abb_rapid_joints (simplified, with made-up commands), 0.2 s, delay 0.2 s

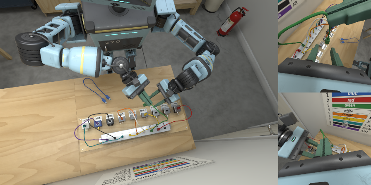R joints 144 20 -107 107 60 -45 75, 549 58 1206, 70 50 -50, 58 -81 1, 3. L joints 102 43 -63 102 100 -71 -12, 527 99 1129, 18 -66 -73, -94 -32 6, 40. Torso joints 453. Base. Camera 706 -73 1847, -31 14 -94, 19 98 9
T_ROB_R: MoveAbsJ [144.4,20.1,-106.6,107.5,60.3,-44.7,75.1], v10, fine, tool0;
T_ROB_R: g_MoveTo 2.9;
T_ROB_L: MoveAbsJ [102.4,42.7,-62.6,101.7,100.5,-71.1,-12.2], v10, fine, tool0;
T_ROB_L: g_MoveTo 39.8;
Set_torso [453.2];
Set_base [0.0,0.0,0.0];

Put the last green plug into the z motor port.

T_ROB_R: g_MoveTo 0.4;
T_ROB_L: MoveAbsJ [101.0,36.0,-62.3,94.3,104.5,-72.1,-14.6], v150, fine, tool0;
